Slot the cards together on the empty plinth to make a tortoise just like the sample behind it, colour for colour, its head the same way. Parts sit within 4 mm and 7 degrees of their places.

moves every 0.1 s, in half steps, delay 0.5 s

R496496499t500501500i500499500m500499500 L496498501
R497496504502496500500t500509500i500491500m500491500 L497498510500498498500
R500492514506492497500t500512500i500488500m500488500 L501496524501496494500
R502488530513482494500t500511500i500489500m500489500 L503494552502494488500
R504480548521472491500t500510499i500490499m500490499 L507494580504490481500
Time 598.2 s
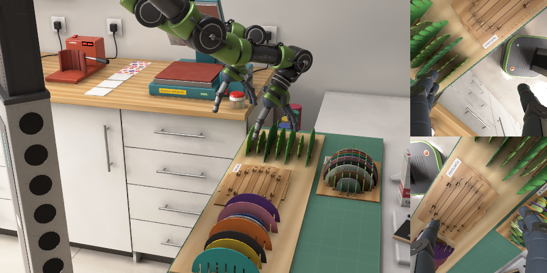C523 R552665646500600500588500547126t500425646i512574647m488574647e496579617 L523656684500600500412500453126t500575645i512426647m488426647e455575688

R503474568529458490500t500511500i500489500m500489500 L503492613505486475500
R499468585535446487500t500511500i500489500m500489500 L496490638506482469500
R491462596539432487500t500512500i500488500m500488500 L480488654509482464500
R480454604542420484500t500511500i500489500m500489500 L461486659513482460500
R465450604542410482500t500511500i500489500m500489500 L439484645517484459500
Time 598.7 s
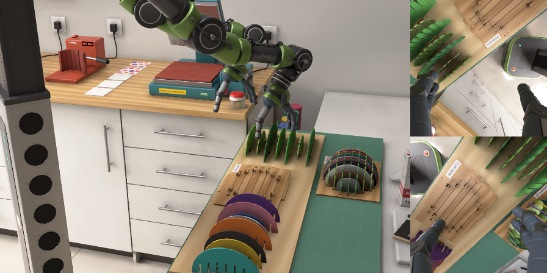C523 R553664649501600504586497551107t500437646i512561647m488561647e494580617 L523656689503600501413503451126t500575645i512426647m488426647e452578690

R452450597540406481500t500511500i500488500m500488500 L420482624519488461500
R441448587536404481500t500501500i500499500m500499500 L404482594522490465500
R433448574532402482500t500508499i500494499m500494499 L390484565522494471500
R425450560528400480500t500504500i500496500m500496500 L378486537521498475500
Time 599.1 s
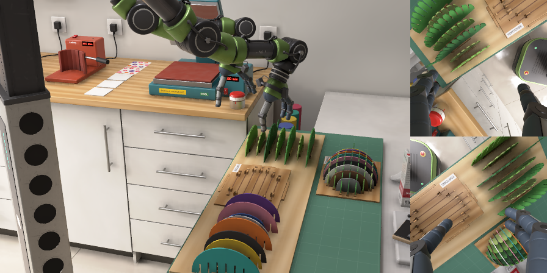C523 R553660663503597523567481572080t500451646i512548647m488548647e490583619 L524655710519598505419519444126t500575645i512426647m488426647e441587698

R422450549525400478500t500505500 L369486514519500479500
R420450537521400477500t500506499i500495499m500495499 L360486493518504481500
R419448529517400476500t500516496i500488498m500488498 L351486474516504486500
R420450517510400472500t500506499i500495499m500495499 L341486457515506490500
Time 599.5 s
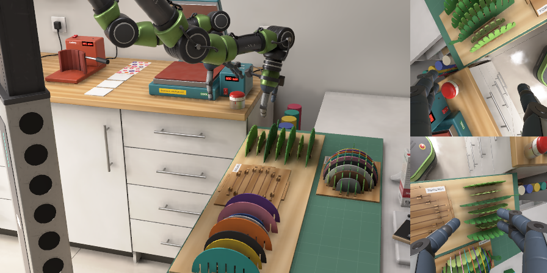C523 R546652678495590543522459588062t500460646i512539647m488539647e482588619 L512652730538591516429540442126t500575645i512426647m488426647e420598698

R420450509508400471500t500496501i500502501m500502501 L335486443513508494500
R425448498504400469500 L327486430510508501500
R430448491502402467500 L322488423508508503500
R437448482497404464500 L315488416505508507500
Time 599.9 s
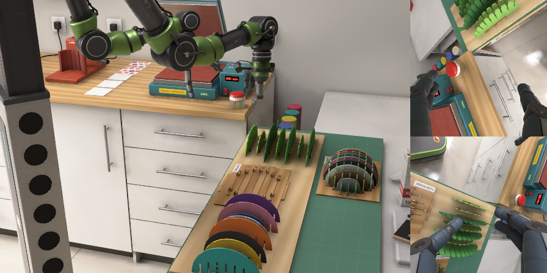C523 R534644687480585548470448580049t500467645i512533646m488533646e473593617 L492650732549584524434554447126t500575645i512426647m488426647e396605689

R442450473495406460500 L308488409502510512500
R447448467490406459500 L299488402496510519500
R453448462488410457500 L294488396493508523500
R458450459486416457500 L296490396492508527500
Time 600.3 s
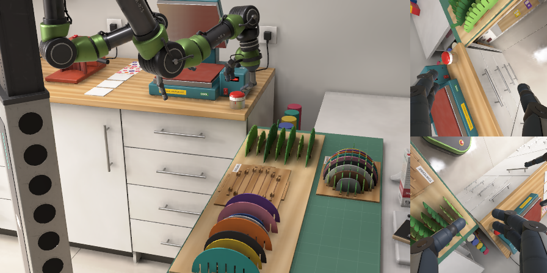C523 R522636688470588538426454549048t500467645i512532647m488532647e465597615 L466648724553581528434559453126t500575645i512426647m488426647e369604675

R466456456485424460500 L305492401490506530500
R474462459485436464500 L325494410488504530500
R481468462486448470500 L348494421488502528500
R486476472489462477500 L383496439489502522500
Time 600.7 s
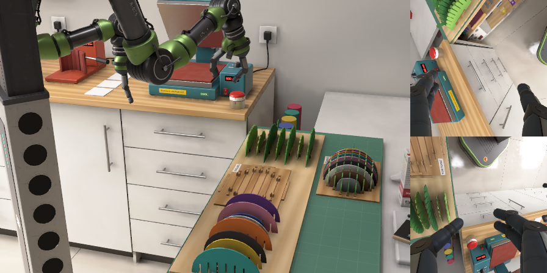C523 R513628684474595520404473505050t500466645i512533647m488533647e457600611 L436647710549584525428555457126t500575645i512426647m488426647e343592660

R491484479492474485500 L418496457492502517500
R494490487495484491500 L450496472
L474498485497500506500
hold
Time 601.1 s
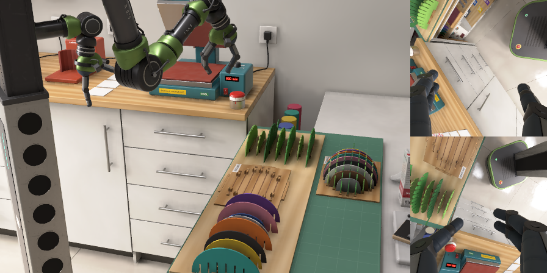C523 R508621677491599505406493467050t500466645i512533647m488533647e451603605 L406646695536591519420541457126t500575645i512426647m488426647e324574649

hold
hold
hold
hold
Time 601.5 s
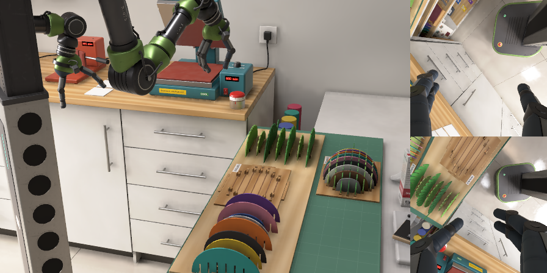C523 R507619674499600500411499454050t500466645i512533647m488533647e449604603 L393645687528595515416532456126t500575645i512426647m488426647e318566646

B501502497
R500500500 B505506489
B510512477
L503500504 B515517464
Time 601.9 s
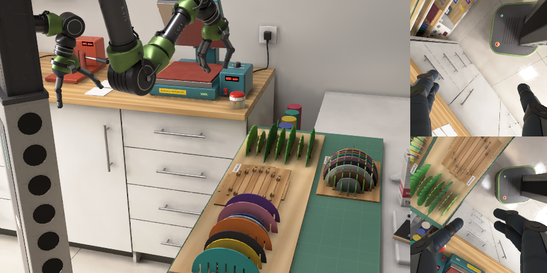C523 R507619674500600500412500453050t500466645i512533647m488533647e449604603 L392645687527595514416531455126t500575645i512426647m488426647e319566644

B519523453
B524528444
B528532436
B532535428
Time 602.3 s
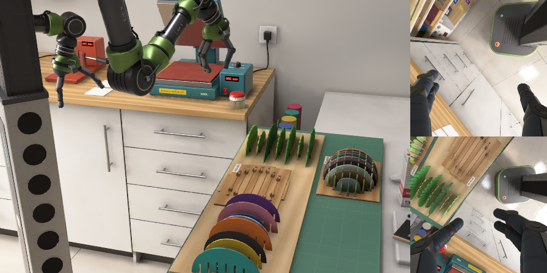C523 R508618672500600500410500456050t500466645i512533647m488533647e449604604 L394645689528595514415531458126t500575645i512426647m488426647e321566649

B534537423
B536538419
B536539417
B536539417
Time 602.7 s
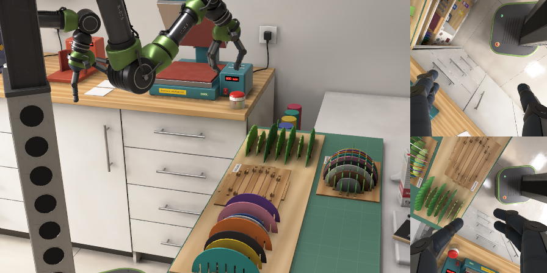C523 R518619669500600500405500470050t500466645i512533647m488533647e448604610 L408645703530595509409531472126t500575645i512426647m488426647e329566675

B535539420
B534537424
B531534429
B527530436
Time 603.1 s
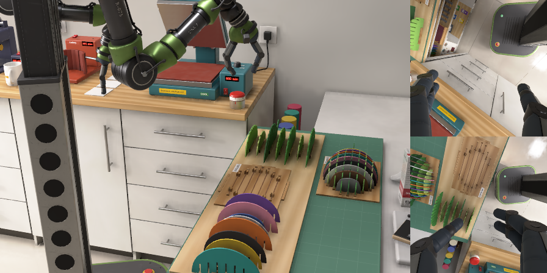C523 R531619660500600500400500493050t500466645i512533647m488533647e450604618 L431645718531595502405531493126t500575645i512426647m488426647e348566708

B523527445
B519522455
B514517466
B509511478
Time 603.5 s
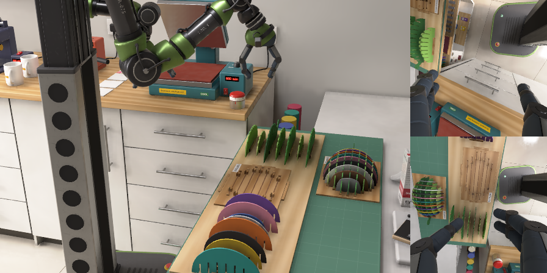C523 R542619649499600500401499515050t500466645i512533647m488533647e453604626 L457645728530595495406531514126t500575645i512426647m488426647e373566736

B504505490
hold
hold
hold
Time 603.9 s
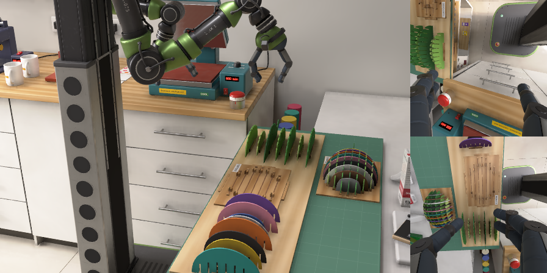C523 R547619641499600500404499528050t500466645i512533647m488533647e455604630 L474645730529595491409531527126t500575645i512426647m488426647e392566750

hold
hold
hold
hold
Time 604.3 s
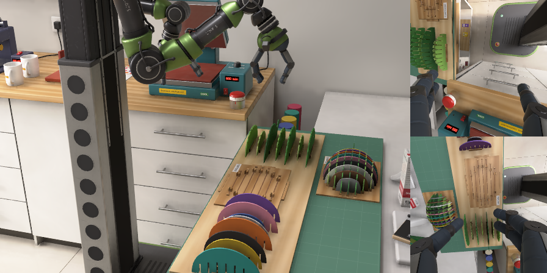C523 R547619639499600500404499530050t500466645i512533647m488533647e455604630 L475645730529595491409531528126t500575645i512426647m488426647e394566752

hold
hold
R498502499 L498502499
R498510499e500512500 L498510499e500512500
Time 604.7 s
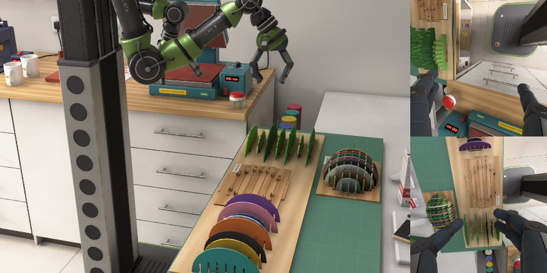C523 R547619639499600500404499530050t500466645i512533647m488533647e455604630 L475645730529595491409531528126t500575645i512426647m488426647e394566752

R500524500e500526500 L500524500e500526500
R500542500e500542500 L500542500e500542500
R500556500e497552500 L500556500e500552500
R498568499e494556498 L498568499e503558500
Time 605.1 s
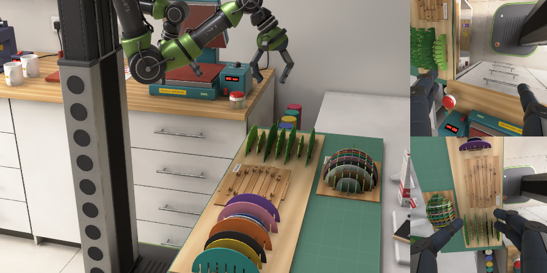C523 R547619639500600500404500530050t500466645i512533647m488533647e456604630 L475645730529595491409531528126t500575645i512426647m488426647e394566752

R498566499e496558499 L498566499e503558500
R498562499e497558500 L498562499e500558500
R498556499e500558500 L498558499e500558500
R499556502e500558500 L499556502e500558500
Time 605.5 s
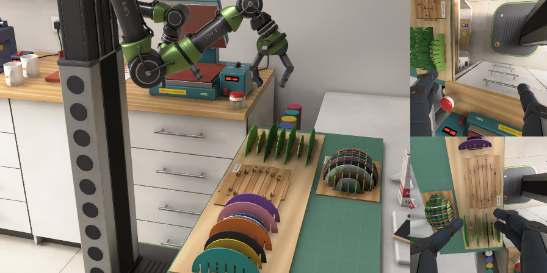C523 R547624639499600500404499529050t500466645i512533647m488533647e455609630 L475651730529595491409531528126t500575645i512426647m488426647e394571752

R499556502e500558500 L499556502e500558500
R500558500e500558500 L500558500e500558500
R498556499e500558500 L498556499e500558500
R498556499e500558500 L498556499e500558500
